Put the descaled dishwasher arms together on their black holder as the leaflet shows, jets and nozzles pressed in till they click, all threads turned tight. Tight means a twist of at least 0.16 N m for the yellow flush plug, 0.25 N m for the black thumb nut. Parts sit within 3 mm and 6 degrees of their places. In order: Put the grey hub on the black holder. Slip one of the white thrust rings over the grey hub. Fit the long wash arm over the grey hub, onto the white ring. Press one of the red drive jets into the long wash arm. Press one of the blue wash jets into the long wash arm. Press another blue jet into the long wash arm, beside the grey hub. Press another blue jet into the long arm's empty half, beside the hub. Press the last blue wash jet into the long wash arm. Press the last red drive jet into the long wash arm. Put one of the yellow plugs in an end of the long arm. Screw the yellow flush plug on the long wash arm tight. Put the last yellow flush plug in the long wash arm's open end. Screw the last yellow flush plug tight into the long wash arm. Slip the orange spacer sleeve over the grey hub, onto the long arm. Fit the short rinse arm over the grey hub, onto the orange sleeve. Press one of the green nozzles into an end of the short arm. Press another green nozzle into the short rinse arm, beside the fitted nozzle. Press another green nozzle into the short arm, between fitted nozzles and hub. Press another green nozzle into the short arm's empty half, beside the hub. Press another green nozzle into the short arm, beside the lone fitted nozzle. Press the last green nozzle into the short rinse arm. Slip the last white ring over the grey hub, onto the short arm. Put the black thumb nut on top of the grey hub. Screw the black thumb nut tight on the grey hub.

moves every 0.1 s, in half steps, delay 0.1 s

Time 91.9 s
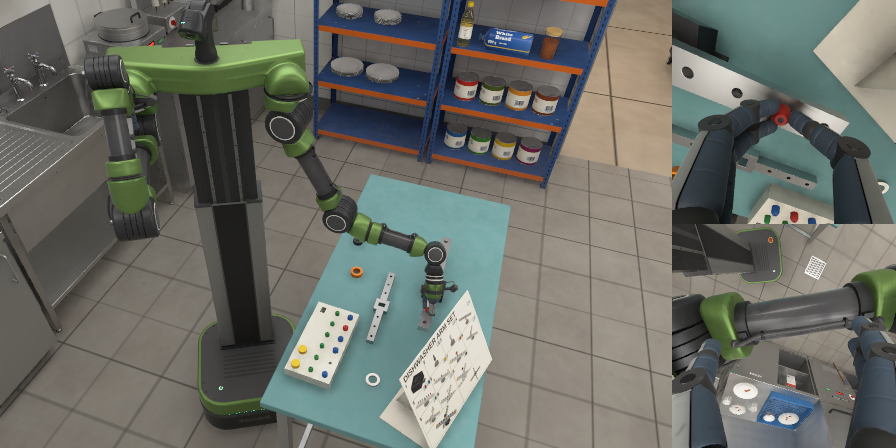C543 R374695538500600500518500402126t500425646i512574647m488574647e385718489 L593873549502600507501507400009t500513644i512487646m488487646e511797588

L496512498508500497500
L496514498506500497500
L498514500
L498514500
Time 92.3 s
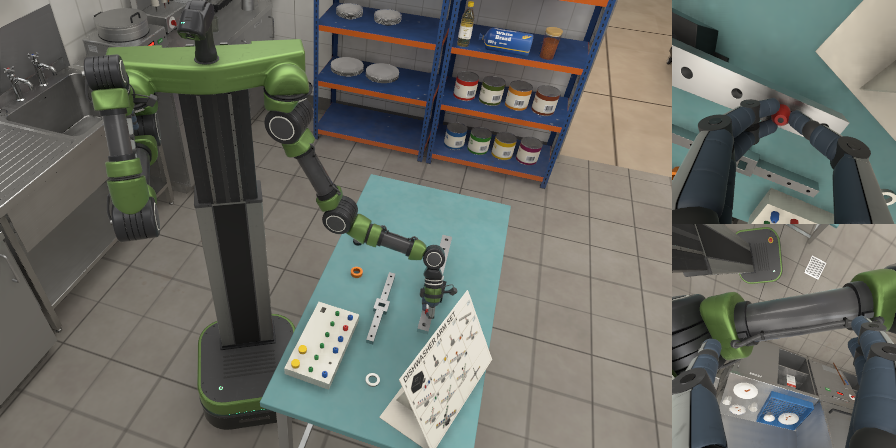C543 R374695538500600500518500402126t500425646i512574647m488574647e385718489 L593875548503599512501511401009t500513644i512487646m488487646e511796586

L498514502
L498516502
L498518502
L498520502
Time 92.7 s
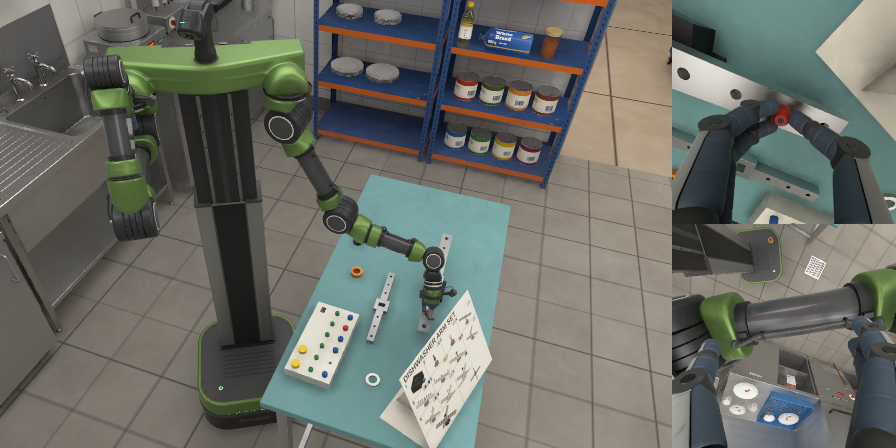C543 R373695538500600500518500402126t500425646i512574647m488574647e385718489 L593877548504599512501512401008t500513644i512487646m488487646e512796586

L496522504
L496526504
L496528504
L496528504t500483492i500513495m500513495
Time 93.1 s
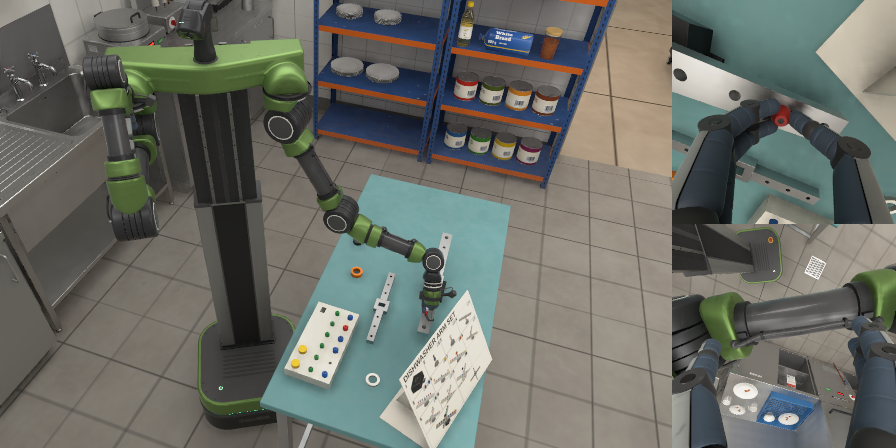C543 R373695538500600500518500402126t500425646i512574647m488574647e385718489 L593878548504599512501512401008t500513644i512488646m488487646e512795586

L500498502
L498500504
hold
hold
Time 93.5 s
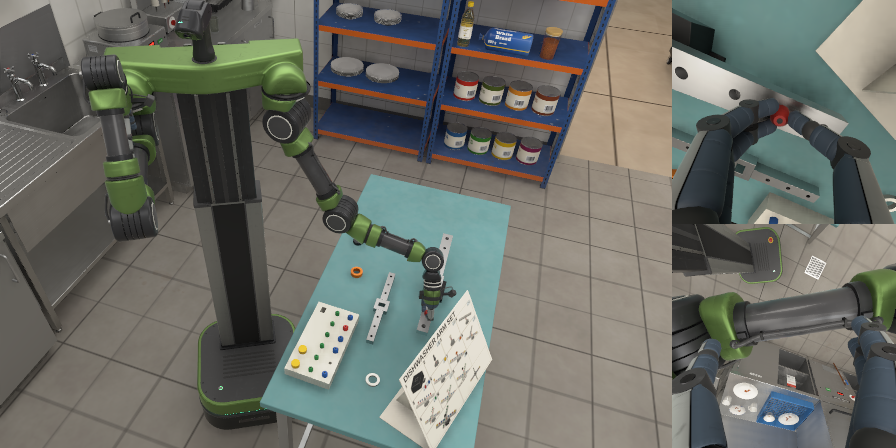C543 R372695538500600500518500402126t500425646i512574647m488574647e385718489 L593877548504599512501512401008t500512644i512487646m488486646e512795586

hold
hold
L495496508494500501500
L497486510488500503500
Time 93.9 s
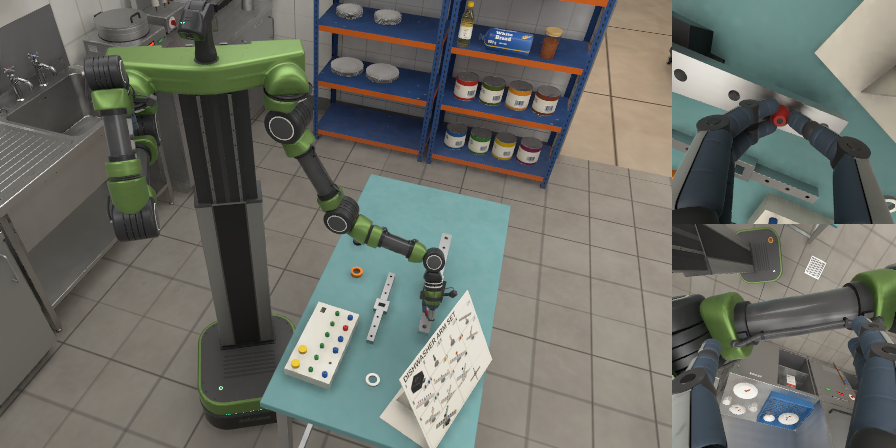C543 R373695538500600500518500402126t500425646i512574647m488574647e385718489 L593877548504599512501512401008t500512644i512487646m488486646e512796586

L499480512484500505500
L501476512484500505500
L501480510488500505500
L499486508492500503500
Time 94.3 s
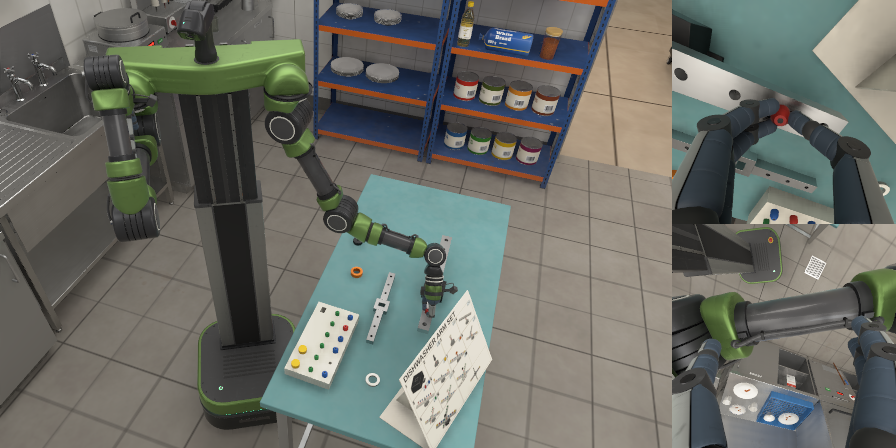C543 R374695538500600500518501402126t500425646i512574647m488574647e385718489 L593875549501600505501505400009t500512644i512487646m488486646e512796588

hold
L498496504
hold
hold
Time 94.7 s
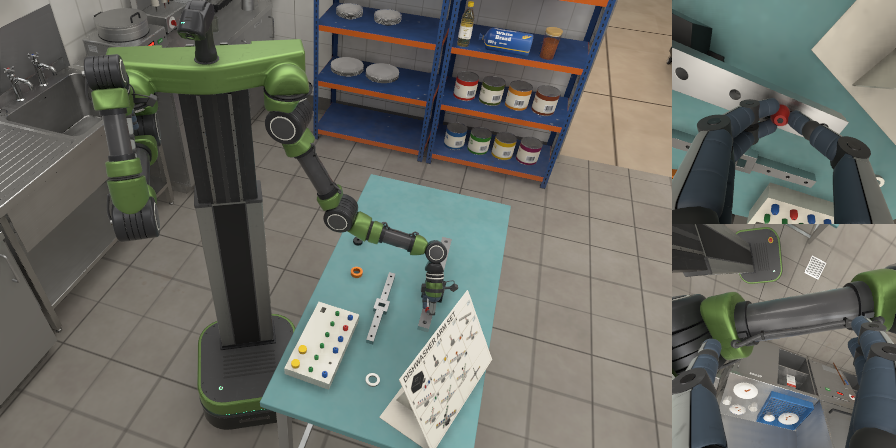C543 R374695538500600500518500402126t500425646i512574647m488574647e385718489 L593873549500600502501502400009t500512644i512487646m488486646e512796588

Lt500492497i500507498m500507498
Lt500499500i500501500m500501500
L498496502t500501500i500499500m500499500
L498492502t500502500i500497500m500497500
L496482502t500503500i500496500m500496500
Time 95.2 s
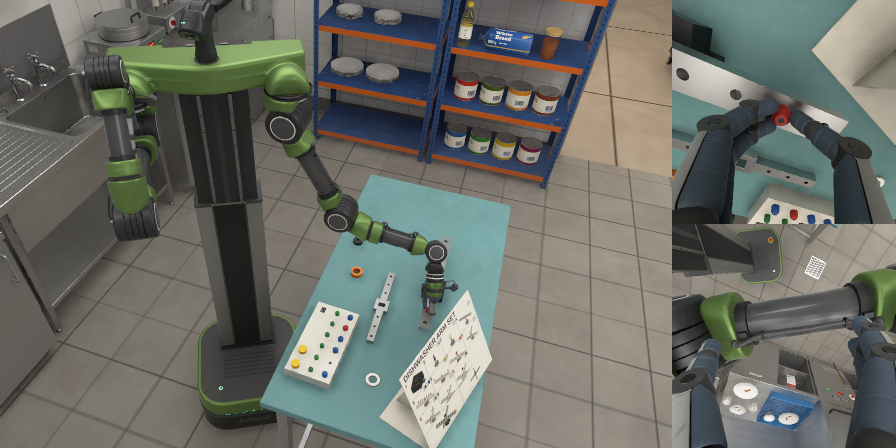C543 R374695538500600500518501402126t500425646i512574647m488574647e385718489 L593873549500600502501502400012t500515645i512486646m488485646e512796588

L494470501t500505500i500494500m500494500
L483460491t500506500i500494500m500495500
L466454479i500496500m500497500
L434452458t500503500
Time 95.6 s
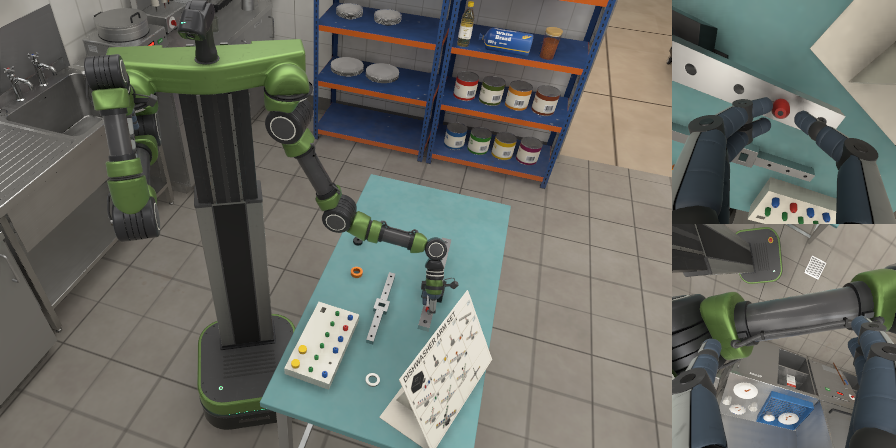C543 R374695538500600500518500402126t500425646i512574647m488574647e385718489 L592869549501600502501502400024t500520645i512480646m488479646e510797589

L404454438t500502501
L381466422
L366480413498500500500
L360490410
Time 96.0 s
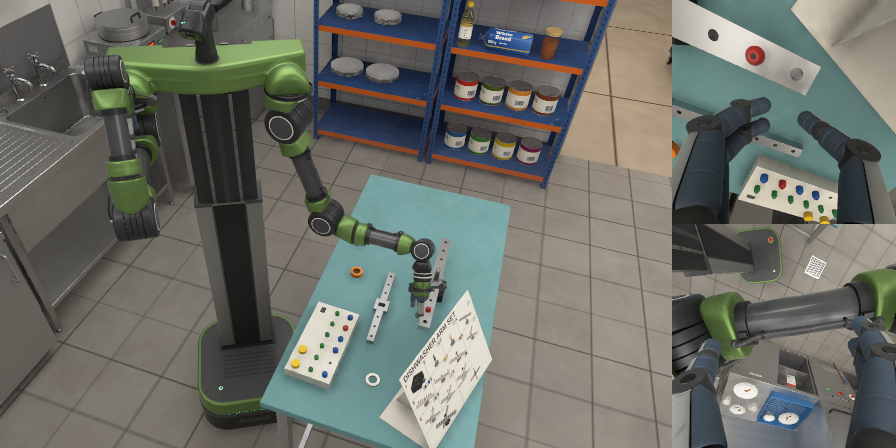C543 R374695538500600500518501402126t500425646i512574647m488574647e385718489 L578863539501600502501502400027t500523645i512479646m488479646e499802589

L358496410
L359498408
L357498408
L357498408
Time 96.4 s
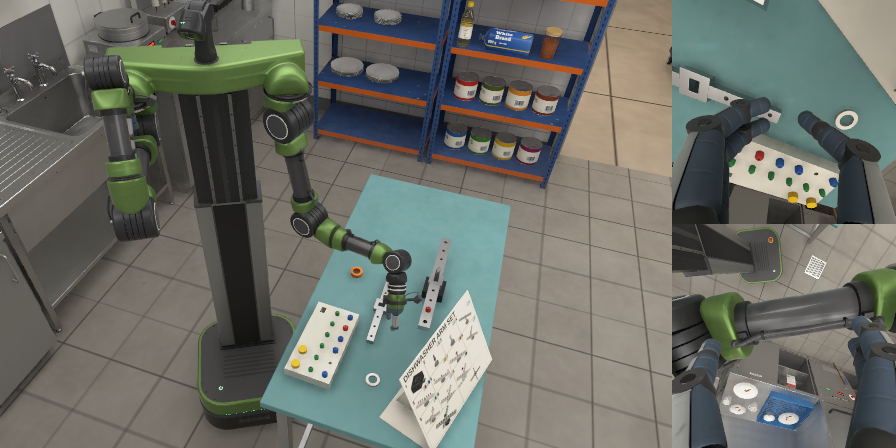C543 R374695538500600500518501402126t500425646i512574647m488574647e385718489 L556862524501600502501502400027t500523646i512479646m488479646e485805590

L357498408
L357500408496500502500
L357500408
L360502410
